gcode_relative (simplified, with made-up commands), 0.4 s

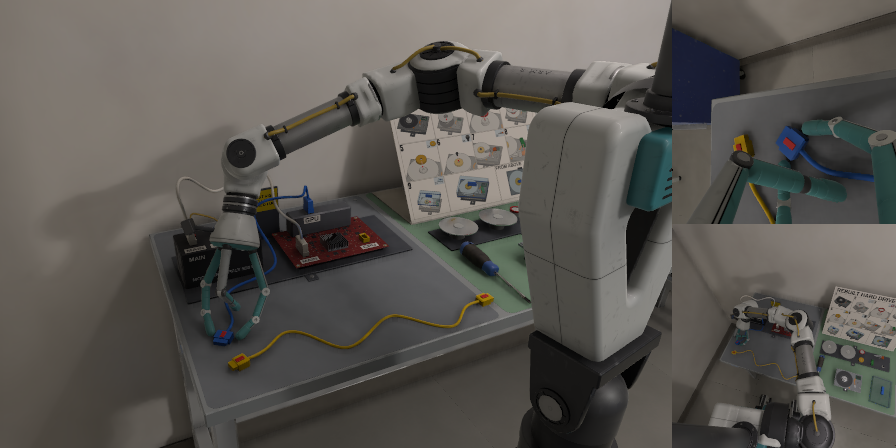R 470 292 21, -39 40 -83, 57 -60 -56, 61, tips 0 53 154, 25 14 200, -25 14 199. Base. Camera -228 540 607, 73 -50 -47, -57 -82 1

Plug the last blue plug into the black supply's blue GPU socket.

G91 G1 X0.0 Y0.0 Z0.0 A0.0 B0.0 C0.0 S49.8
M100 (index) -8.2 -4.2 -0.1
M100 (middle) 7.9 -5.0 -0.1
